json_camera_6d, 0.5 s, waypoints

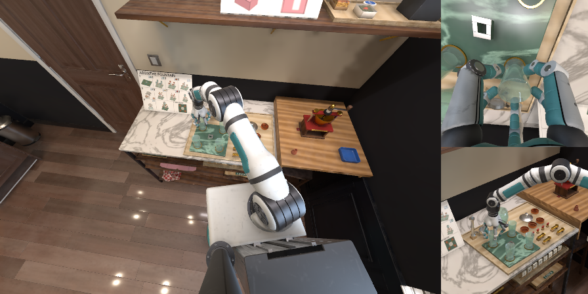R -137 -189 1064, 1 46 89, -60 -71 37, 65, tips 0 -41 147, 38 -13 146, 24 33 147, -24 33 147, -38 -13 147. Base. Camera 1791, 0 -50 -86
{"arm": {"position": [-0.137, -0.189, 1.064], "rotation": [-0.800, 0.535, -0.272, -0.600, -0.709, 0.371], "gripper": 0.065, "thumb": [0.000, -0.041, 0.147], "index": [0.038, -0.013, 0.146], "middle": [0.024, 0.033, 0.147], "ring": [-0.024, 0.033, 0.147], "little": [-0.038, -0.013, 0.147]}, "base": [0.000, 0.000, 0.000]}

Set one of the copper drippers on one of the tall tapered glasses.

{"arm": {"position": [-0.137, -0.197, 1.049], "rotation": [-0.800, 0.535, -0.272, -0.600, -0.709, 0.370], "gripper": 0.069, "thumb": [0.000, -0.042, 0.147], "index": [0.039, -0.013, 0.146], "middle": [0.025, 0.034, 0.147], "ring": [-0.025, 0.035, 0.147], "little": [-0.040, -0.013, 0.147]}, "base": [0.000, 0.000, 0.000]}
